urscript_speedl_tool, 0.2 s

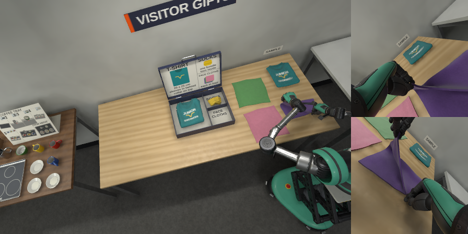R 804 1456 716, 0 100 4, -29 -3 96, 0, tips 13 55 120, 22 48 125, 3 45 125, -13 47 122, -27 49 109. L 622 1376 799, 1 98 21, -1 21 -98, 0, tips 14 -42 124, 21 -49 125, 4 -45 123, -13 -47 122, -27 -49 109. Base. Camera 2270, -14 87 47, 99 16 0

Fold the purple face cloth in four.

speedl(in_tool([0.000, 0.000, 0.000, 0.00, 0.00, 0.00]), a=5) # right
rq_move(255) # right
set_thumb([0.000, 0.000, 0.000]) # right
set_index([0.000, 0.000, 0.000]) # right
set_middle([0.000, 0.000, 0.000]) # right
set_ring([0.000, 0.000, 0.000]) # right
set_little([0.000, 0.000, 0.000]) # right
speedl(in_tool([0.003, 0.018, -0.001, 0.06, -0.02, 0.01]), a=5) # left
rq_move(255) # left
set_thumb([0.000, 0.000, 0.000]) # left
set_index([0.000, 0.000, 0.000]) # left
set_middle([0.000, 0.000, 0.000]) # left
set_ring([0.000, 0.000, 0.000]) # left
set_little([0.000, 0.000, 0.000]) # left
set_base([0.000, 0.000, 0.00])
